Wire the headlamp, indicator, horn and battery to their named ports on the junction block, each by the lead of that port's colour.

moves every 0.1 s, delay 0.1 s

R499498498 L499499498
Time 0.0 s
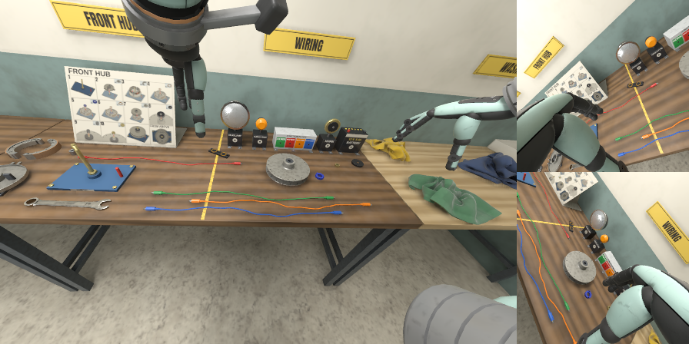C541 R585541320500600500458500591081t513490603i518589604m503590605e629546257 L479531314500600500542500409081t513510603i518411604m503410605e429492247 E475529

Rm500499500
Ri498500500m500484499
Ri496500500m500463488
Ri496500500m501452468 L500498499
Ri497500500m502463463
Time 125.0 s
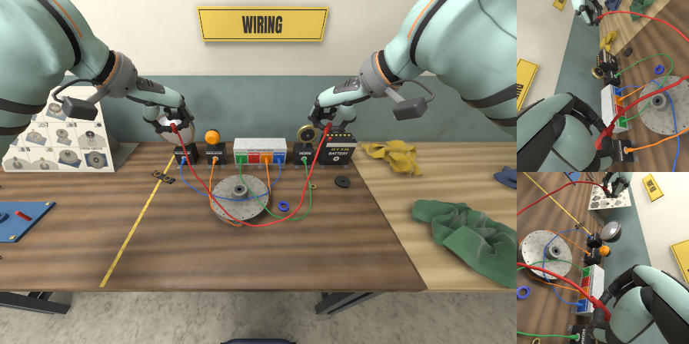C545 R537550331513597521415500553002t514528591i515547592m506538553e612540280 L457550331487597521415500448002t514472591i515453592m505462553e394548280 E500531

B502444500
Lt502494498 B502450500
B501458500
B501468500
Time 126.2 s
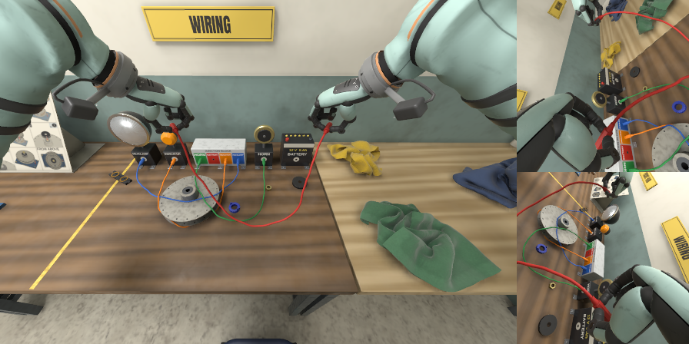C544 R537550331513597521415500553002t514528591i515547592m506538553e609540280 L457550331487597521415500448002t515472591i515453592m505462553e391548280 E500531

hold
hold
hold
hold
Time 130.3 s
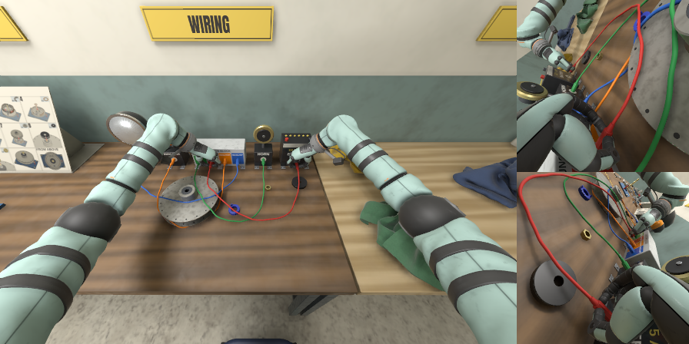C545 R536611368501598520400499507001t514528590i516547592m506538553e583575292 L458610369501597526400500504002t515472591i516453592m505462552e419579291 E500531

R500498503 L500499502
R500498503 L500498503
R500498503 L500498503
R500498502 L500498503
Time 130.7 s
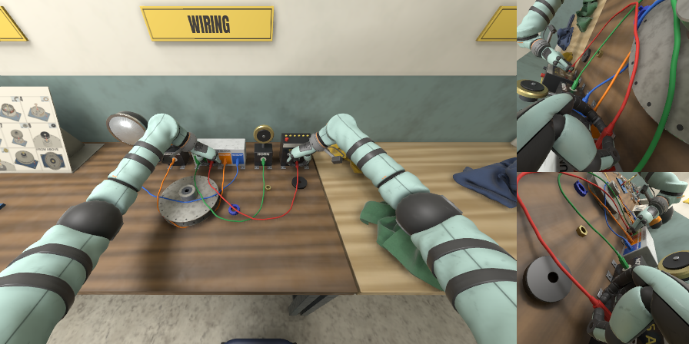C545 R536611370501598519400499508001t515528590i516547592m506538553e581574293 L458611371501596527400500504002t515472591i516453592m505462552e420578292 E500531

R500498502 L500498502
R500498502 L500498502
hold
Lt500493497i501508495m500500501
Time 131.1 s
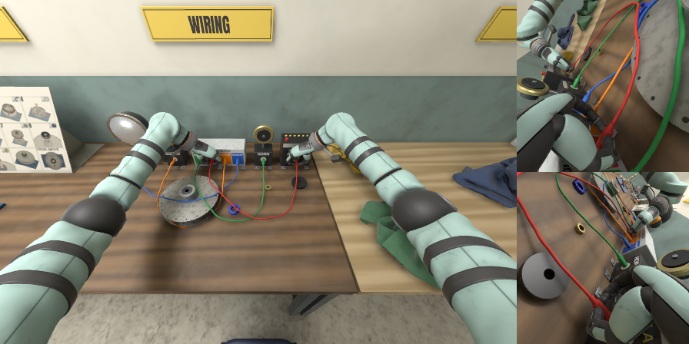C544 R536611372501598520400499508001t516528591i516547592m506538553e579573294 L458611372501596527400500504003t516472591i516453592m505462552e422577293 E500531

Lt500491496i502509494
Lt500490495i502510493
Lt500488495i501512492
Lt500487494i498512492
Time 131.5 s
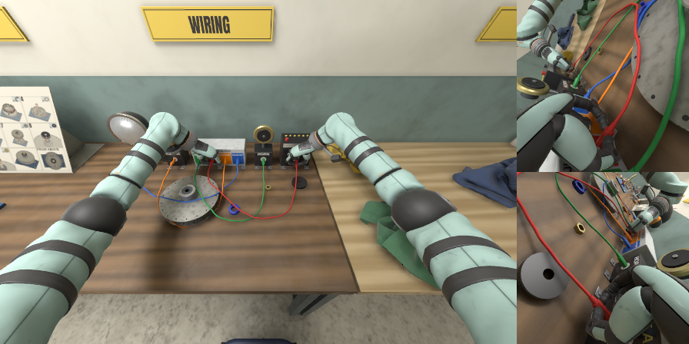C544 R536611372501598520400499508001t516528591i516547592m506538553e579573294 L458611372501596527400500504002t516472590i518454591m505462553e422577293 E500531

Li500513491
Lt501487494
hold
hold
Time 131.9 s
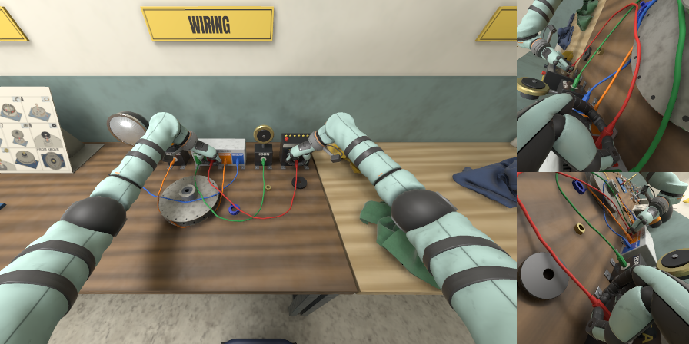C544 R536611372501598520400499508001t516528591i516547592m506538553e579573294 L458611372501596527400500504002t515472590i516453591m505462553e422577293 E500531

hold
hold
hold
hold
R502498500
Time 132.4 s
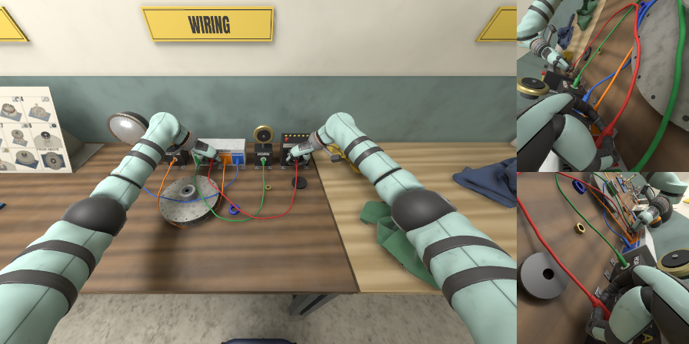C544 R536611372501598520400499508001t516528591i516547592m506538553e579573294 L458611372501596527400500504002t515472590i516453591m505462553e422577293 E500531

R502498502t502521488i505480483 L500498501501499500500t503479488i504519485
R503498503501500500500t504528478i507475473 L499498503503499500500t504471478i506525475
R503497505503500500500t503529478i507474472 L498499504504500500500t504471478i506525474
R504497507505501500500 L498499506505500500500i507526473
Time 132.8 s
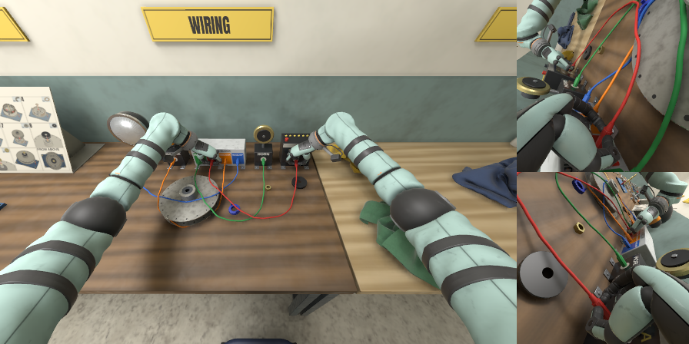C544 R536611373501598521400499508000t517530590i516547592m506538553e578573295 L458611373501595530400500504001t516471590i516453592m505462553e422577293 E500531

R505497507507501500500i508472471 L498498507505500500500t504472478
R505497506509501500500t503527476i508471472 L498498507505500500500t503474480i507527472
R505497507507501500500 L498498506
R504498507505500500500 L499497504502499500500
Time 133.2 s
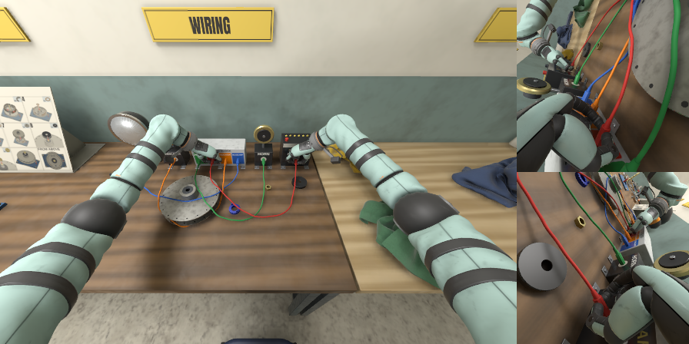C544 R537611375501595531400499508000t519533589i515550593m506538553e581575294 L457611376501593536400500504000t517468589i516451592m505462553e421578293 E500531

R503497504 L499497503t503474478i507529473
R502497502 L499497501
hold
L500497501
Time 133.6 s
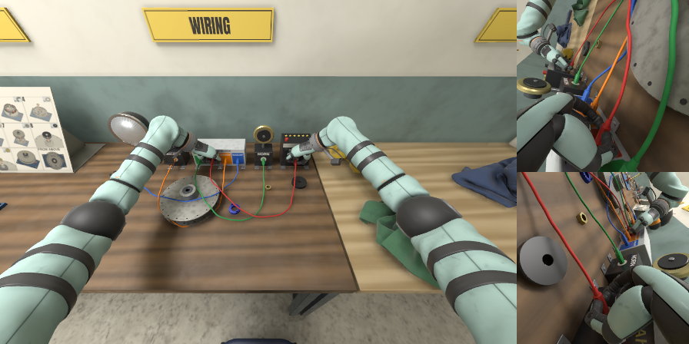C544 R537611375501594534400499507000t521534589i515551593m506538553e582576293 L457611375501593537400499504000t517468589i516451592m505462553e420579292 E500531

R502497502
hold
R503497502
R505498500504502500500
R506497498507502500500
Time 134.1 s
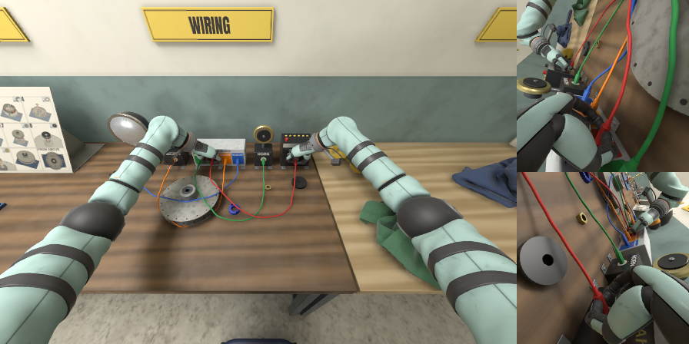C544 R537611375502593536400499507000t521534589i515551593m506538553e584577292 L457611375501593537400500504000t517468589i516451592m505462553e421579292 E500531

R507497499508501501500t500524479
R507497500508500501500
R506497503507501500500t501522480i509468470
R505497505506501500500
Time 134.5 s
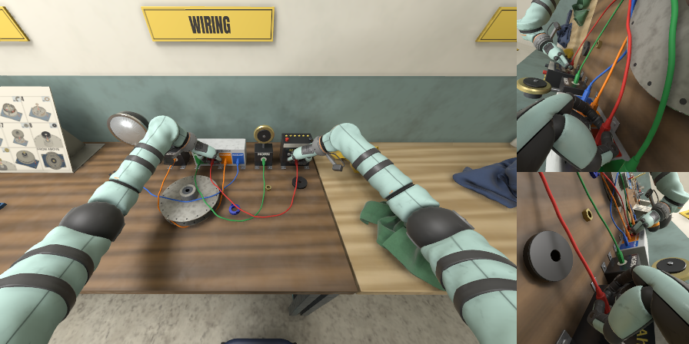C544 R538611375501588547400498507000t519536588i515553593m506538553e588580289 L457611375501593537400500504000t517468589i516451592m505462553e420579292 E500531

R504497507
R504496509
hold
Rt499521483i508467471
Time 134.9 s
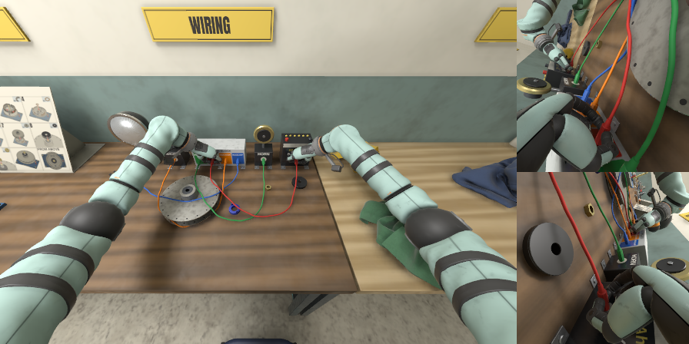C544 R538611376501588548400498506000t521537586i515553593m506538553e587581289 L457611375501593537400500503000t517468589i516451592m505462553e421579292 E500531

R504496503
R503494501t499519486
hold
Rt501516491i507475473
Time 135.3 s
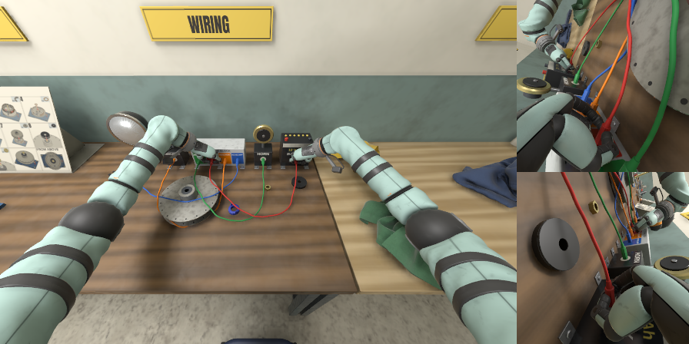C545 R539612376502587549400498507000t519542582i516543591m506538553e587581288 L457611375501593537400499504000t517468589i516451592m505462553e419579291 E500531

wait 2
R499492500t501517490i507474472
R499494500500501501500t500513492i505478480
R499496499500500500500t500504498i501491494
R499497499t500499500i500500499
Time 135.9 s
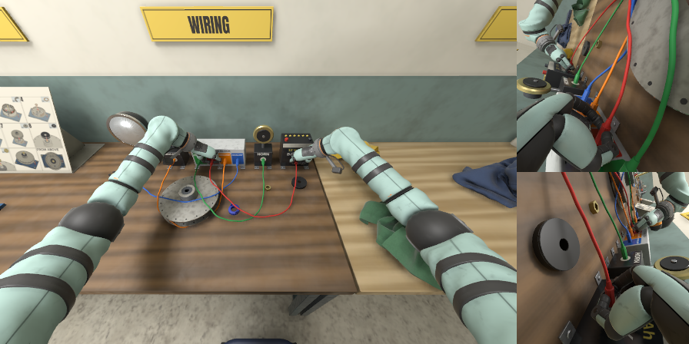C544 R539613376502587549400499506000t519542583i516543593m506538553e588582288 L457611375501593537400499504000t517468589i516451592m505462553e420579292 E500531

R498497499t500498500i500501500
R497497499t500498500i500501499
R495497499t500498501i500502499
R495497499t499494504i499507499m500500502
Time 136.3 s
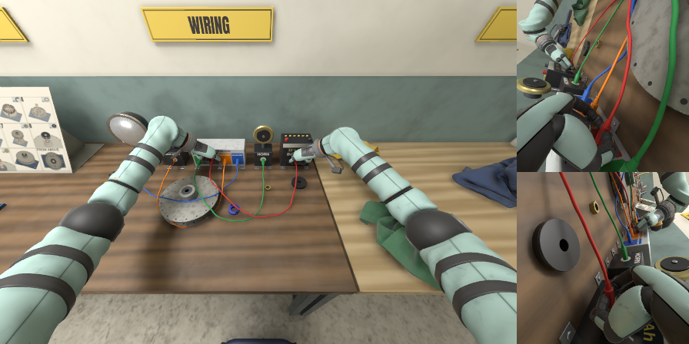C544 R538613376502587549400498507000t519539583i517545593m506538553e587582288 L457611375501593537400499504000t517468589i516451592m505462553e420579292 E500531

R495497499t497484506i499514498m500500504
R495496500t495480507i498514498m500500505
R497496500t495479505i498509498m500500505
R499496499t498493502i499501500
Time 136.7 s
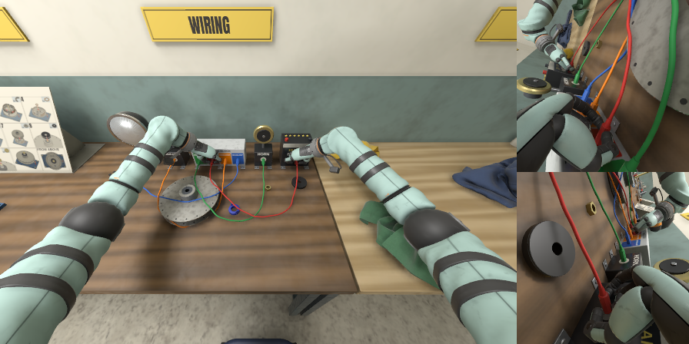C544 R537612376502587549400498506016t515520591i515559591m506537557e587581289 L457611375501593537400500504000t517468589i516451592m505462553e420579292 E500531

R500496497499499500500t500502500i500497501m499500503
R500497495497498500500t500506499i500497501m499500504
R500498494496497499500i500498500m500499504
R500497493496496499500m500499502
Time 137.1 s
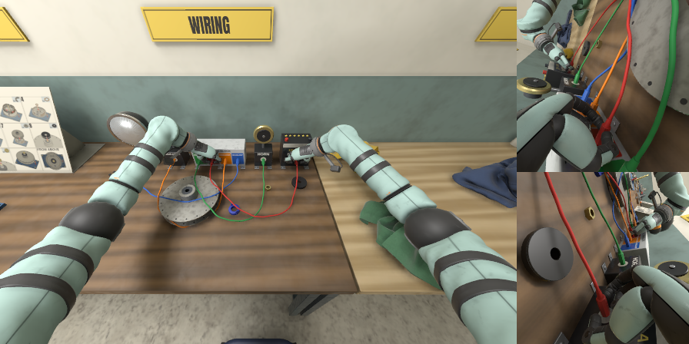C544 R537611374501589545400499503013t514522590i514557592m505537563e587580289 L457611375501593537400500504000t517468589i516451592m505462553e420579292 E500531

R500497492496496499500t500501500
R500497492495496500500
R500497493495497500500
R500497493496497499500
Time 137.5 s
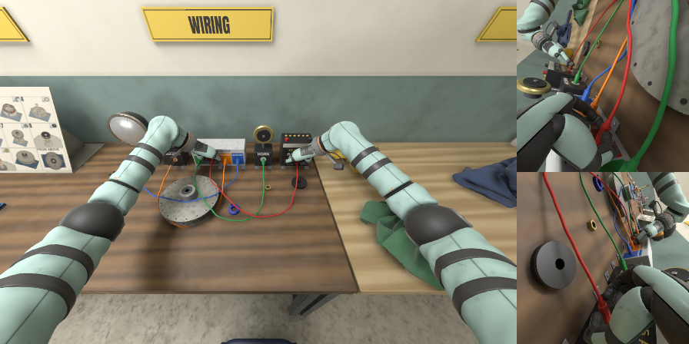C544 R537611371499592540400500498012t514522590i514556592m505536563e587579290 L457611375501593537400500504000t517468589i516451592m505462553e420579292 E500531

hold
R500498498499499500500
hold
hold
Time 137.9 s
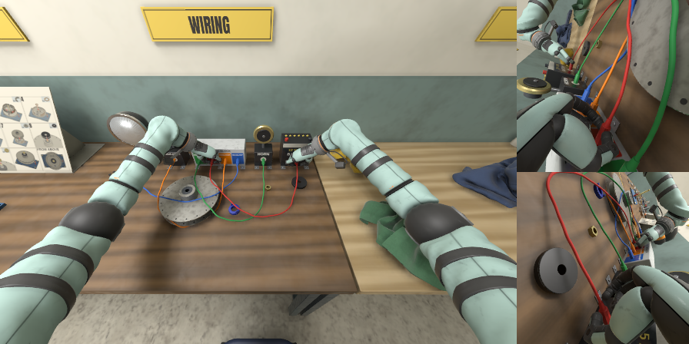C544 R537610370499593538400500496012t514522590i514556592m505536562e587578290 L457611375501593537400500504000t517468589i516451592m505462553e420579292 E500531

R499499500500501500500
R498499500t500502500i500497500
R498498500500501500500t501504500i501495500
hold
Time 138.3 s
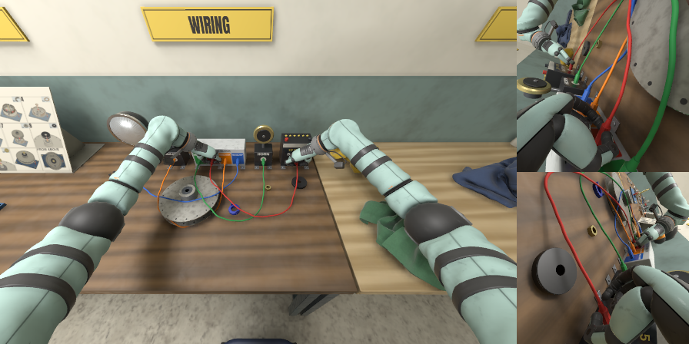C544 R536610370499593537400500497009t514524591i515554592m505536562e586578290 L457611375501593537400500504000t517468589i516451592m505462553e420579292 E500531

Rt500503500i500495500
Rt500502500i500495500
Rt500502500i500495500
Rt500502500i501495500
